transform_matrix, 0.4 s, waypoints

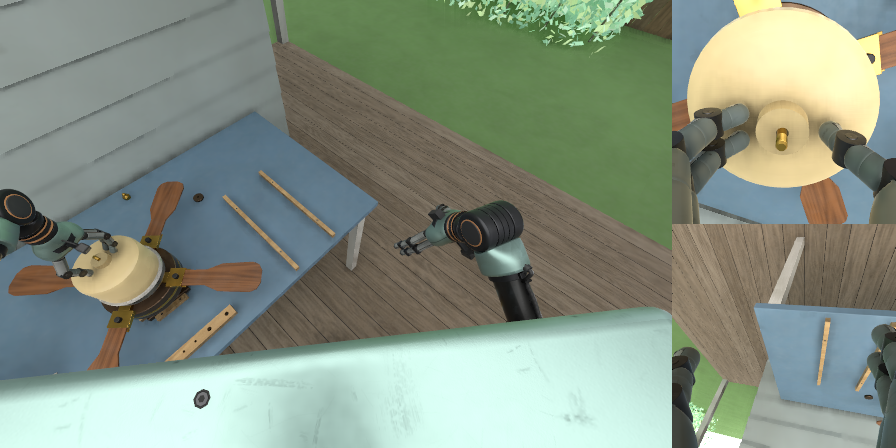R 417 -253 337, 48 10 -87, -59 77 -23, 126, tips 0 -75 146, 12 74 147, -12 74 147. L 442 574 284, 2 1 -100, -90 43 -1, 53, tips 0 36 145, 12 -34 146, -12 -35 146. Base. Camera 119 -6 916, 50 -5 -87, -10 -99 0
right matrix: -0.651 -0.589 0.479 0.417 -0.625 0.774 0.103 -0.253 -0.432 -0.232 -0.872 0.337; gripper: 0.126; thumb: 0.000 -0.075 0.146; index: 0.012 0.074 0.147; middle: -0.012 0.074 0.147
left matrix: -0.434 -0.901 0.016 0.442 -0.901 0.434 0.008 0.574 -0.014 -0.010 -1.000 0.284; gripper: 0.053; thumb: 0.000 0.036 0.145; index: 0.012 -0.034 0.146; middle: -0.012 -0.035 0.146
base: 0.000 0.000 0.000

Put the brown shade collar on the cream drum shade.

right matrix: -0.651 -0.589 0.479 0.417 -0.625 0.774 0.103 -0.253 -0.431 -0.233 -0.872 0.337
left matrix: -0.434 -0.901 0.016 0.441 -0.901 0.434 0.008 0.574 -0.014 -0.010 -1.000 0.328; gripper: 0.054; index: 0.012 -0.035 0.146
